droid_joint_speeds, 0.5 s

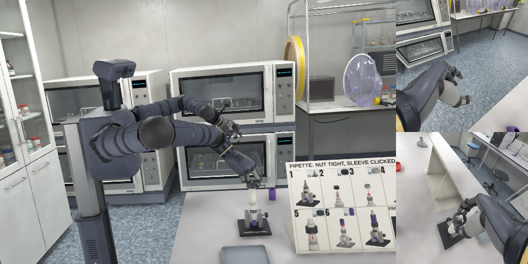R joints 116 51 -122 116 -123 75 -50, 571 -260 1098, 26 21 -94, 62 -79 0, 32, tips 15 22 124, 24 69 125, 5 69 125, -10 43 56, -22 42 51. L joints 96 37 -95 110 46 -98 150, 610 168 1143, 53 -22 -82, -38 -92 0, 32, tips 15 -14 125, 15 -79 126, 6 -44 74, -9 -41 66, -21 -39 59. Torso joints 777. Base. Camera 358 -1232 1554, 3 97 -25, 100 -6 -8

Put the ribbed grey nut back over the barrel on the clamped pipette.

[-0.12, -0.04, -0.10, -0.02, -0.16, -0.09, 0.14, 0.82, 0.000, 0.000, 0.000, 0.000, 0.000, 0.000, 0.000, 0.000, 0.000, 0.000, 0.000, 0.000, 0.000, 0.000, 0.000, 0.00, 0.00, 0.00, 0.00, 0.00, 0.00, 0.00, 0.66, 0.000, 0.000, 0.000, 0.000, 0.000, 0.000, 0.000, 0.000, 0.000, 0.000, 0.000, 0.000, 0.000, 0.000, 0.000, -0.001, 0.000, 0.000, 0.000]
